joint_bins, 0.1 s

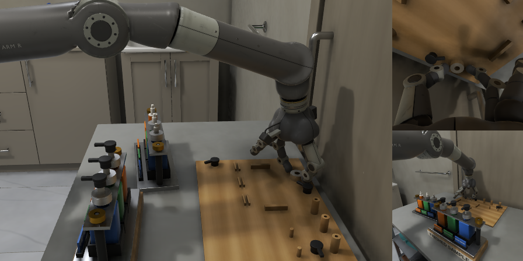R joints -25 78 0 32 -14 70 -132, 798 356 32, 13 13 -98, -70 71 0, 39, tips 0 -32 175, 30 124 157, 0 30 177, -30 124 158. Torso joints 833. Camera 748 -539 537, -20 89 -42, 98 22 0

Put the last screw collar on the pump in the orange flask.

128 128 128 128 128 128 128 69 128 128 128 128 128 128 128 128 128 128 128 128 128
